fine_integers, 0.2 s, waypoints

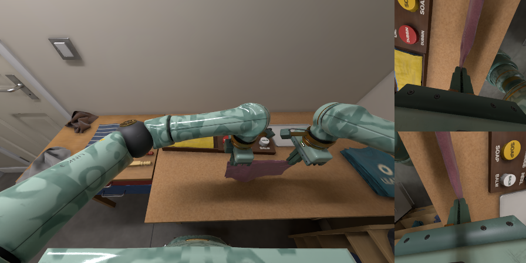R 373 -342 164, 2 0 -100, 100 1 2, 2. L 371 -130 165, 1 0 -100, -100 0 -1, 2. Base. Head 0 49. Camera 137 0 593, 66 0 -75, 0 -100 0
37288,-34214,16404,21973,22299,173,236,37057,-13007,16517,-22173,22172,-107,238,0,0,0,7,8484

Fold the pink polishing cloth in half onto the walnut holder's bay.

37226,-34236,16662,21980,22287,155,311,37113,-13065,16692,-22177,22162,-56,312,0,-13,-1,7,8484
